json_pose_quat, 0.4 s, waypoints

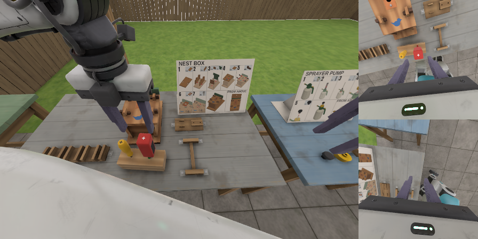R 369 -264 327, 0 0 -100, -95 -32 0, 40. L 287 188 293, -1 -1 -100, 23 -97 1, 66. Base. Head 17 52. Camera 142 22 563, 59 18 -78, 29 -96 0
{"right": {"position": [0.369, -0.264, 0.327], "rotation": [0.001, -0.811, 0.585, 0.003], "gripper": 0.040}, "left": {"position": [0.287, 0.188, 0.293], "rotation": [0.005, 0.993, 0.116, -0.003], "gripper": 0.066}, "base": [0.000, 0.000, 0.000], "head": [0.299, 0.902]}

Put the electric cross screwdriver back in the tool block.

{"left": {"position": [0.287, 0.188, 0.312], "rotation": [0.004, 0.993, 0.116, -0.005]}, "head": [0.298, 0.902]}
